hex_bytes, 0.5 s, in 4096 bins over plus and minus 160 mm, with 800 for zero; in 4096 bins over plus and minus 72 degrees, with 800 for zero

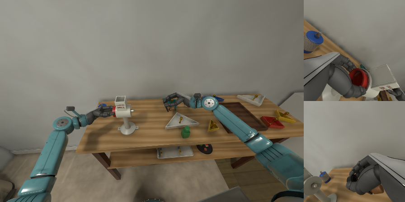R 83 396 436, -90 41 -12, -12 2 99, 17, tips 15 30 124, 22 61 125, 4 63 126. L -209 411 387, 100 -1 7, 6 -38 -92, 51, tips 15 -14 124, 21 -79 125, 4 -81 125. Base. Head -14 41. Camera 583, 0 66 75, 100 0 0

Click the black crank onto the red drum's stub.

996720DBA7F8A49941FC28008008008008008008008008008008008008008008009E6800800800800800800800800800800800800800800
